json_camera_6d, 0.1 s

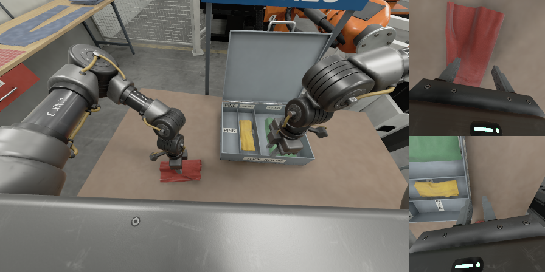R 248 51 512, 0 53 85, 10 84 -53, 24. L -116 130 663, 0 52 85, -5 -85 52, 72. Base. Head 2 58. Camera 1492, 0 -53 -85
{"right": {"position": [0.248, 0.051, 0.512], "rotation": [0.995, -0.085, 0.058, 0.103, 0.843, -0.528], "gripper": 0.024}, "left": {"position": [-0.116, 0.130, 0.663], "rotation": [-0.998, 0.047, -0.027, -0.055, -0.850, 0.524], "gripper": 0.072}, "base": [0.000, 0.000, 0.000], "head": [0.036, 1.013]}

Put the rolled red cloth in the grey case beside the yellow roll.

{"right": {"position": [0.247, 0.051, 0.512], "rotation": [0.995, -0.085, 0.058, 0.103, 0.843, -0.528], "gripper": 0.024}, "left": {"position": [-0.116, 0.138, 0.676], "rotation": [-0.998, 0.049, -0.027, -0.055, -0.851, 0.523], "gripper": 0.072}, "base": [0.000, 0.000, 0.000], "head": [0.038, 1.013]}
